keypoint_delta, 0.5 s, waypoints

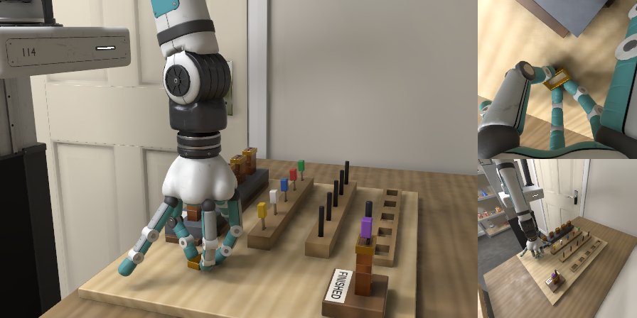R -55 313 666, 0 100 0, 80 0 -60, 22, tips 0 -19 147, 113 -37 129, 11 15 147, -12 16 147, -110 -36 132. Base. Camera 343, 0 25 97, 100 1 0

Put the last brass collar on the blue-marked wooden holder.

R500453512514499490486500511t500507496i493502506m497495497r502497499l505502504 B500500500
